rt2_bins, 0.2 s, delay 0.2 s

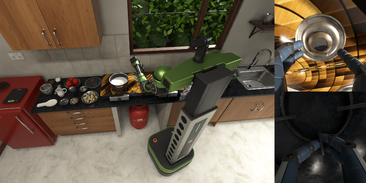R 218 -810 784, 0 0 -100, -96 -27 0, 0, tips 0 -6 143, 12 6 147, -12 8 146. L 712 83 918, 0 0 -100, 18 -98 0, 70, tips 0 44 145, 12 -42 146, -12 -43 146. Base. Camera -505 684 1982, 64 -30 -71, -43 -90 -1

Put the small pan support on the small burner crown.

0 129 130 132 128 128 128 255 128 132 125 128 125 126 128 125 126 128 129 133 129 126 129 106 128 131 128 128 124 128 128 125 128 128 128 128
